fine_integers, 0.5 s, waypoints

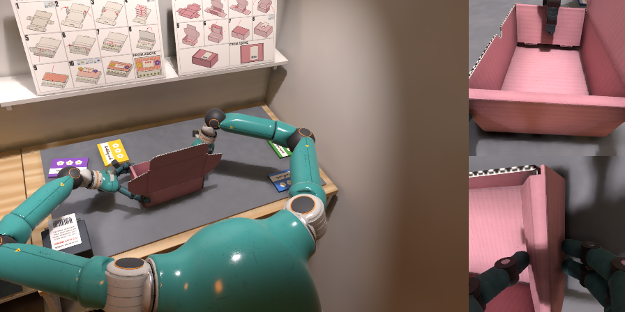R 543 -104 50, -1 31 -95, 7 -95 -31, 31, tips 0 -26 145, 12 22 146, -12 22 147. L 534 99 63, 5 -87 -50, -100 -6 1, 126, tips 0 81 141, 12 -82 141, -12 -79 143. Base. Camera -293 276 1024, 60 -40 -69, -44 -89 13
54257,-10378,4976,-28295,-948,-1,3088,0,-2563,14543,1151,2233,14641,-1152,2237,14701,53393,9948,6344,16373,-15342,9453,12610,0,8131,14086,1152,-8219,14118,-1152,-7928,14269,0,0,0

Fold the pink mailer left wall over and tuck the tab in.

54102,-10921,4013,-28868,-846,-13,445,0,-795,13963,1152,863,14240,-1151,900,14240,53388,9942,6344,16379,-15452,9485,12548,0,7024,14578,1151,-7225,14574,-1152,-6892,14650,21,11,6
